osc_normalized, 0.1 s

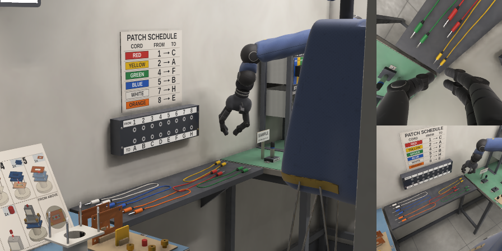R 766 -501 989, 37 -13 -92, 73 65 20, 20, tips 0 -22 177, 15 21 178, -15 21 178. Base. Camera -635 1636 1481, 60 -78 -18, -79 -61 0

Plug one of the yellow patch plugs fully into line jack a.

[0.022, -0.018, -0.051, 0.063, 0.014, -0.101, 0.73, 0.000, 0.000, 0.000, 0.000, 0.000, 0.000, 0.000, 0.000, 0.000, 0.000, 0.000, 0.000]
